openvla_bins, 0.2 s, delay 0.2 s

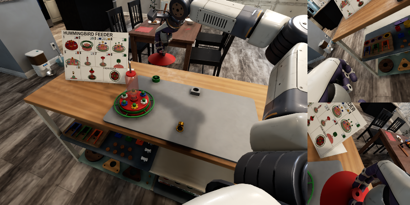R 37 -232 649, 0 72 70, -41 -63 65, 20, tips 15 29 124, 23 64 125, 6 64 125, -10 42 56, -22 41 51. L -503 293 374, -1 66 75, 14 74 -65, 23, tips 17 -20 106, 16 -73 108, 6 -44 74, -10 -40 66, -21 -39 59. Base. Head -33 44. Camera 546, 0 -72 -69

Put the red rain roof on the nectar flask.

98 127 102 128 124 124 11 128 128 128 128 128 128 128 128 128 128 128 128 128 128 128 128 128 128 128 128 128 62 128 128 128 128 128 128 128 128 128 128 128 128 128 128 128 128 128 128 128 128
